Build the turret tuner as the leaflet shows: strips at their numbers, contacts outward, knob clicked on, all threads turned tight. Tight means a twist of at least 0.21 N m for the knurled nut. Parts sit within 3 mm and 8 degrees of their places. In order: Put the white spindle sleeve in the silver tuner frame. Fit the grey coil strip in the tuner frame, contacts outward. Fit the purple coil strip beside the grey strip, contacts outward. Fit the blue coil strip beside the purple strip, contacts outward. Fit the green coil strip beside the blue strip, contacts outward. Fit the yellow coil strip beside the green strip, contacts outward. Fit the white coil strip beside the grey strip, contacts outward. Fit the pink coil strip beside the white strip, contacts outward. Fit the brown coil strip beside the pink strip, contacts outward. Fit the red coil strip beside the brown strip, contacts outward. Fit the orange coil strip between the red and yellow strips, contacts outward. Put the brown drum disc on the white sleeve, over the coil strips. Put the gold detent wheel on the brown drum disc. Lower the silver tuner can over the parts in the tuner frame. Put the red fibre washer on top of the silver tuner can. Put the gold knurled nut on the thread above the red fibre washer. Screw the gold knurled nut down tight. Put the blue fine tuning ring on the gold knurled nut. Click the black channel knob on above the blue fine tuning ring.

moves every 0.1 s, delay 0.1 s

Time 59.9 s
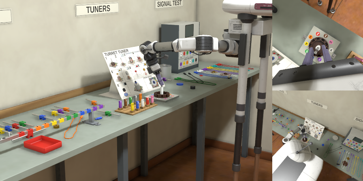C514 R539642858538593503514498401029e589577804

R494442494500483500500
R490448490500470500500
R487463487500460500500e518479495
R485478485501455500500e519484493
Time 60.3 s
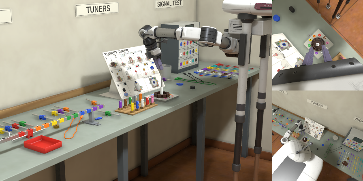C514 R536619855534593514543498410029e594567804

R484489484501454500500e521489491
R484496484500454500500e522497488
R485500484500454500500e522509484
R485502484500454500500e523510484
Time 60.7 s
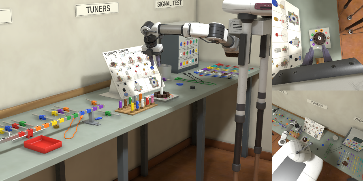C514 R529615849518593533590498456029e602562800

R485505484500454500500e524500489
R484506484500453500500e523495492
R484508484500453500500e522498492
R484509484500454500500e517501493
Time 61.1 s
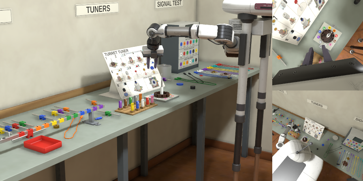C514 R522617842493593537597499523029e612563795

R485510484500454500500e515504493
R485509484500453501497e511500496
R485509484500453501500e506498499
R485510484500453500500e497501501
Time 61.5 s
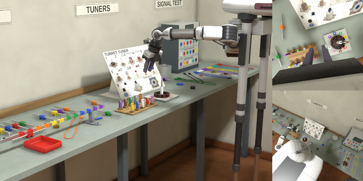C514 R516621835471593524562499579029e618564792

R484510484500454500500e491506501
R484509485500454500500e485503504
R485510484500453500500e480504506
R485511484499452500500e474499511
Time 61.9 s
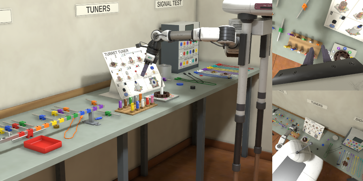C514 R509625829463593501500499600026e615565793

R484514484499453500500
R485518485500454500500
R487527486500459500500
R489535489500466500500
